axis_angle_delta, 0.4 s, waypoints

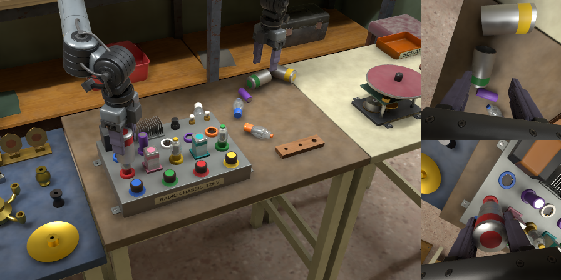R 271 -266 156, 0 0 -100, -71 70 0, 44. L -17 283 90, 8 -10 -99, 95 31 4, 61. Base. Camera 1132 -442 880, -70 32 -64, 41 91 2

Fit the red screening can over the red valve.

right position: -0.1 -0.1 -4.2; rotation: 0.59 -0.75 -0.29 0.3; gripper: 3.4
left position: -1.9 1.4 -1.4; rotation: 0.74 0.55 -0.39 7.6
base: 0.0 0.0 0.0
